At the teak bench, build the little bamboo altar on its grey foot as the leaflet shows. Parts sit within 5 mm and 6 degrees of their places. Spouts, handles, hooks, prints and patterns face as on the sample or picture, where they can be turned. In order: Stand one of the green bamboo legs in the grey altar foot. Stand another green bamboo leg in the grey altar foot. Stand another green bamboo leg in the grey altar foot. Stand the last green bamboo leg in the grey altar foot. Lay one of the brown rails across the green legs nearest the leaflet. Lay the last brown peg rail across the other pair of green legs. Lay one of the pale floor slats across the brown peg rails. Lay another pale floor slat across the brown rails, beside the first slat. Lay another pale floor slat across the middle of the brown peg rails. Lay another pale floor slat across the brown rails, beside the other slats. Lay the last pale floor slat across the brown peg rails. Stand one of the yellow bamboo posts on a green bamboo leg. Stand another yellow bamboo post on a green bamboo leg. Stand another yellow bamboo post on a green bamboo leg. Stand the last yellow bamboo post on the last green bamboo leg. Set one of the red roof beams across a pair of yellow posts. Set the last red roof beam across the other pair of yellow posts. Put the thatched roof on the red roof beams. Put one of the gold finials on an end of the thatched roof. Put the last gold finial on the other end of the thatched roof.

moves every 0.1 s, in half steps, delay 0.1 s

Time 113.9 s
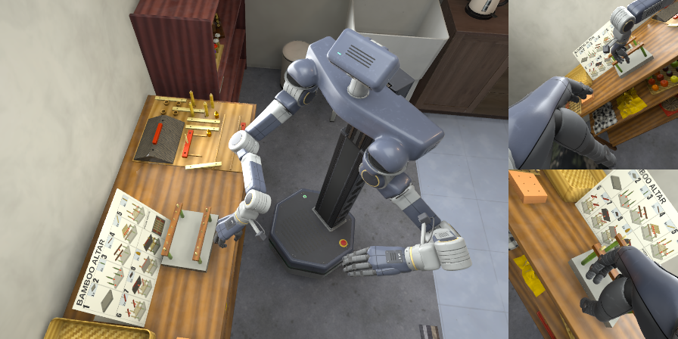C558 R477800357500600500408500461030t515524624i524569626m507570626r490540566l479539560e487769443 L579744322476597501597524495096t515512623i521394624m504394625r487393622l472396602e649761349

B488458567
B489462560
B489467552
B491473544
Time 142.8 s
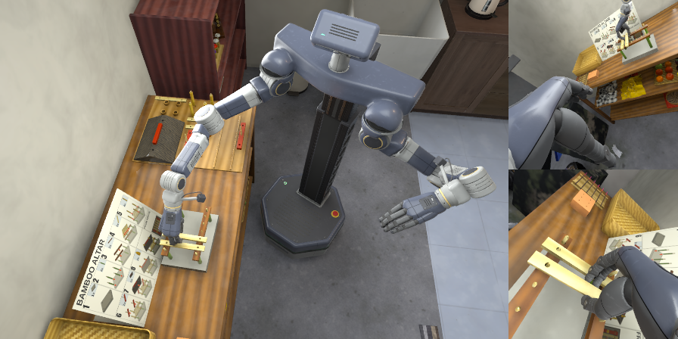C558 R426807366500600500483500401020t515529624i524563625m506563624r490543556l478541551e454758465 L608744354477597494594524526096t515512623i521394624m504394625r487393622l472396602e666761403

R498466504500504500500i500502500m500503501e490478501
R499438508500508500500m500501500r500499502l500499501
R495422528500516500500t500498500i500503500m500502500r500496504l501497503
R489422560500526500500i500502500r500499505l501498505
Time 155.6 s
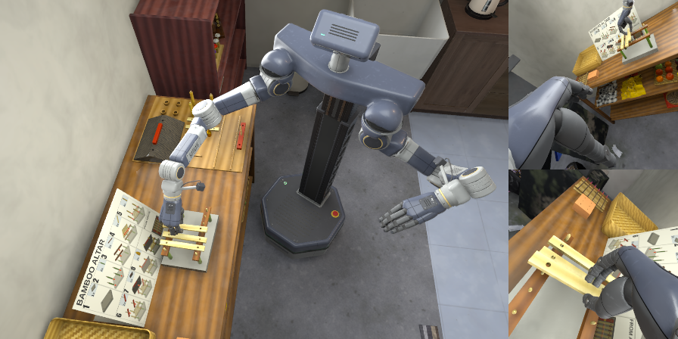C558 R427801373502600500485500401015t514532624i523562625m506562625r490543556l478541551e451758473 L608744354477597494594524526096t515512623i521394624m504394625r487393622l472396602e666761403

R500498503t502517495
hold
hold
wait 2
R501498504
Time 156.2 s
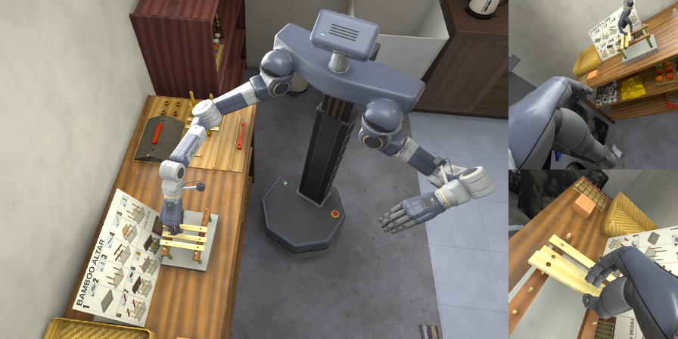C558 R427801373502600500485500401015t514532624i523562625m506562625r490543556l478541551e451758473 L608744354477597494594524526096t515512623i521394624m504394625r487393622l472396602e666761403

hold
hold
hold
R500502503
R501504504
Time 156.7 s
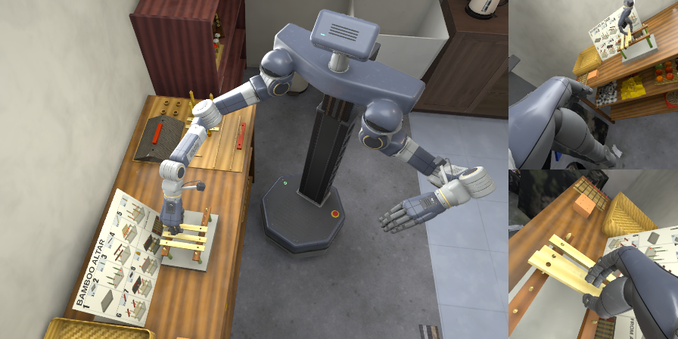C558 R427801373502600500485500401015t514532624i523562625m506562625r490543556l478541551e451759473 L608744354477597494594524526096t515512623i521394624m504394625r487393622l472396602e666761403

R501508504503502500500
R501510504
R501512504501502502500
R500514503
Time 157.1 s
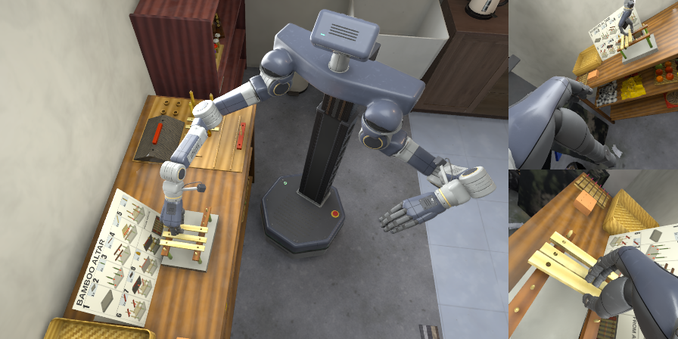C558 R427803374502600501484501401015t514532624i523562625m506562625r490543556l478541551e451759473 L608744354477597494594524526096t515512623i521394624m504394625r487393622l472396602e666761403

R500512503e499498496
R500512503t503518494m500492497
R500508503500500500500
R501506502
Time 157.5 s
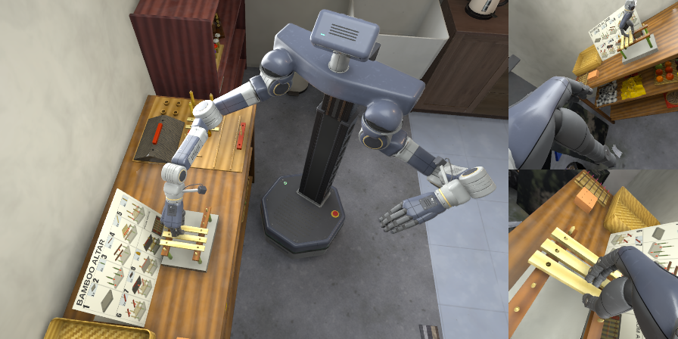C558 R427806374501600501483502401015t514532624i523562625m506562625r490543556l478541551e452759473 L608744354477597494594524526096t515512623i521394624m504394625r487393622l472396602e666761403

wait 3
R500502503
Rt501509498i500496499m500496499
Rt499500500i500499500m500499500
Rt500499500i500502500m500502500
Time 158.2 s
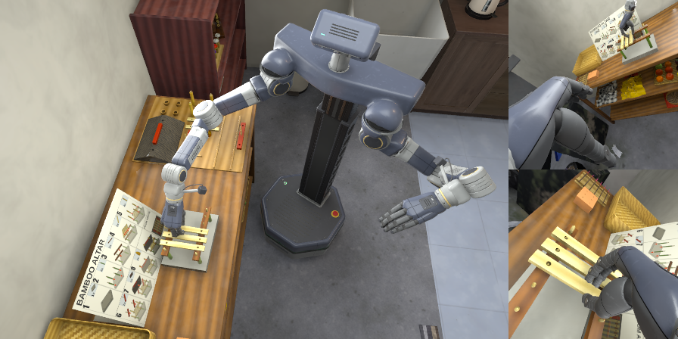C558 R427806374501600501484501401015t515531624i523562625m506561625r490543556l478541551e452760473 L608744354477597494594524526096t515512623i521394624m504394625r487393622l472396602e666761403

Rt500498500i500503500m500503500
hold
Ri500502500
R500498503
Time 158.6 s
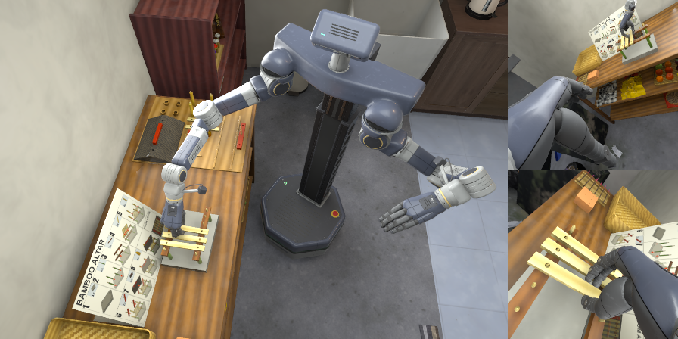C558 R427807374501600501484502401020t514528625i523563625m506563624r490543556l478541551e452760473 L608744354477597494594524526096t515512623i521394624m504394625r487393622l472396602e666761403

R501492502m500502501
R501482502m500502501
R500470503i500499500r500499502l500499501
R500466503i500500501m500501500r500498504
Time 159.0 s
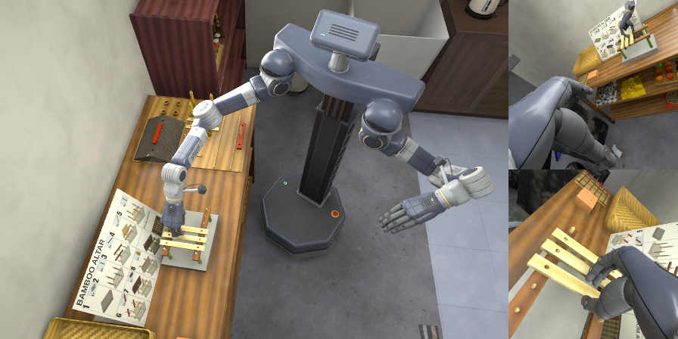C558 R427805373501600502484502401021t514528625i523565625m506564625r490543556l478541551e451759473 L608744354477597494594524526096t515512623i521394624m504394625r487393622l472396602e666761403

R501470504r500497505l501498505
R500480503i500501500r500499506l501499504
R500492503
Rr500500503l500500502
